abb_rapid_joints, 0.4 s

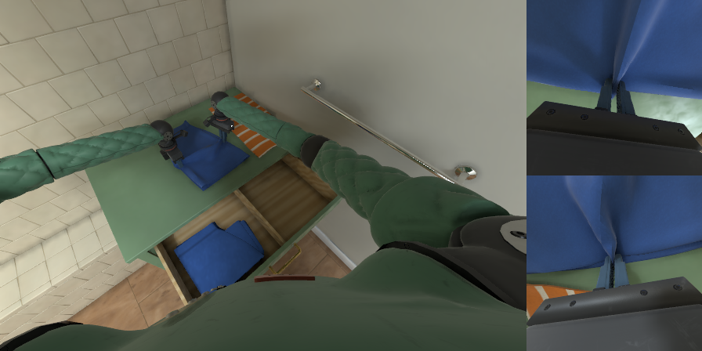R joints 52 8 -58 57 54 -88 -97, 903 28 835, -11 11 -99, 70 71 0, 5. L joints 66 43 -93 90 71 -70 -11, 784 247 837, 0 -1 -100, -88 -47 0, 10. Torso joints 858. Base. Camera 134 -12 1605, 54 -12 -83, -21 -98 0
T_ROB_R: MoveAbsJ [52.5,8.0,-57.8,56.5,54.4,-88.2,-97.3], vmax, fine, tool0;
T_ROB_R: g_MoveTo 4.6;
T_ROB_L: MoveAbsJ [65.5,43.1,-93.4,90.0,71.0,-69.8,-11.1], vmax, fine, tool0;
T_ROB_L: g_MoveTo 10.2;
Set_torso [857.7];
Set_base [0.0,0.0,0.0];

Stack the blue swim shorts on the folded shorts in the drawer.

T_ROB_R: MoveAbsJ [52.0,9.1,-57.6,59.7,53.4,-88.3,-94.0], vmax, fine, tool0;
T_ROB_R: g_MoveTo 0.0;
T_ROB_L: MoveAbsJ [66.0,43.8,-93.2,91.6,70.0,-70.4,-9.5], vmax, fine, tool0;
T_ROB_L: g_MoveTo 5.4;
